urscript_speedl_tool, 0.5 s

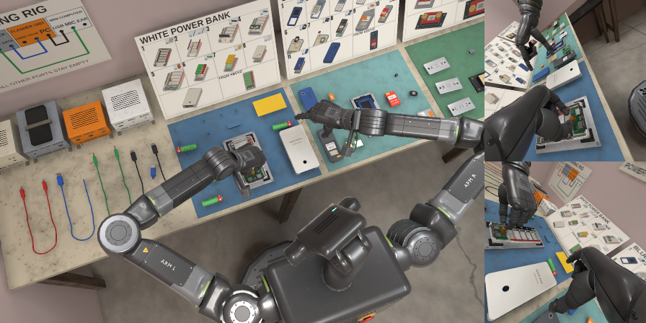R 201 1179 530, -22 97 13, -84 -26 48, 60, tips 15 -4 125, 15 98 126, 6 44 74, -10 40 66, -21 39 60. L 21 1223 401, 0 100 -1, -82 -1 -57, 2, tips 15 -33 123, 16 -58 124, 6 -43 73, -10 -40 65, -21 -39 59. Base. Camera 1279, -1 94 33, 100 1 0

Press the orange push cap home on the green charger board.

speedl(in_tool([0.000, 0.000, 0.000, 0.00, 0.00, 0.00]), a=5) # right
rq_move(95) # right
set_thumb([0.000, 0.000, 0.000]) # right
set_index([0.000, 0.000, 0.000]) # right
set_middle([0.000, 0.000, 0.000]) # right
set_ring([0.000, 0.000, 0.000]) # right
set_little([0.000, 0.000, 0.000]) # right
speedl(in_tool([0.000, 0.000, 0.011, 0.00, 0.00, 0.00]), a=5) # left
rq_move(232) # left
set_thumb([-0.001, -0.001, 0.003]) # left
set_index([-0.001, -0.004, 0.003]) # left
set_middle([0.000, 0.000, 0.001]) # left
set_ring([0.002, 0.000, 0.000]) # left
set_little([-0.002, 0.000, 0.001]) # left
set_base([0.000, 0.000, 0.000])
